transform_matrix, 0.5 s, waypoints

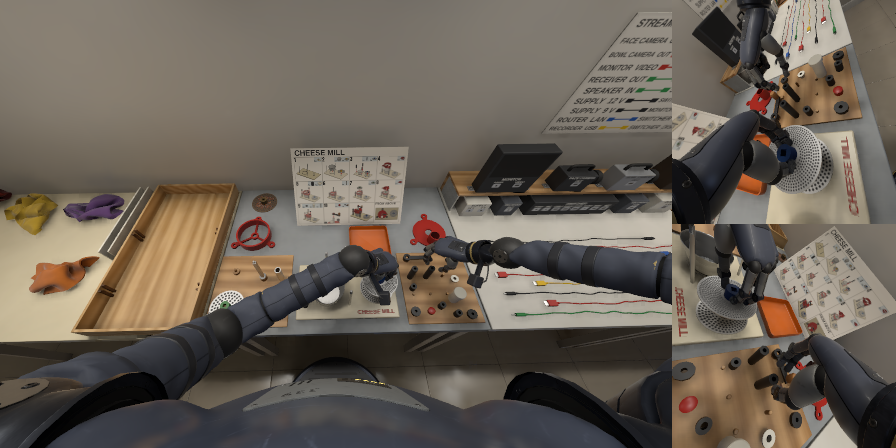R 446 -314 956, 1 0 -100, 70 71 1, 27, tips 15 26 124, 23 68 126, 6 68 125, -10 40 66, -22 39 60. L 403 -139 951, 0 0 -100, -50 86 0, 20, tips 14 -28 124, 24 -62 125, 6 -65 126, -10 -43 56, -22 -42 51. Base. Head 0 54. Camera 123 0 1625, 58 0 -81, 0 -100 0
right matrix: -0.710 0.704 0.005 0.446 0.704 0.710 0.003 -0.314 -0.002 0.006 -1.000 0.956; gripper: 0.027; thumb: 0.015 0.026 0.124; index: 0.023 0.068 0.126; middle: 0.006 0.068 0.125; ring: -0.010 0.040 0.066; little: -0.022 0.039 0.060
left matrix: -0.865 -0.502 0.000 0.403 -0.502 0.865 -0.004 -0.139 0.002 -0.003 -1.000 0.951; gripper: 0.020; thumb: 0.014 -0.028 0.124; index: 0.024 -0.062 0.125; middle: 0.006 -0.065 0.126; ring: -0.010 -0.043 0.056; little: -0.022 -0.042 0.051
base: 0.000 0.000 0.000
head: 0.000 0.948

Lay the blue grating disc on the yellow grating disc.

right gripper: 0.028; thumb: 0.015 0.026 0.125; little: -0.021 0.039 0.060
left matrix: -0.864 -0.502 0.031 0.402 -0.501 0.865 0.019 -0.137 -0.037 0.001 -0.999 0.943; gripper: 0.005; thumb: 0.015 -0.043 0.120; index: 0.023 -0.056 0.123; middle: 0.006 -0.057 0.123; ring: -0.011 -0.043 0.056; little: -0.021 -0.041 0.051
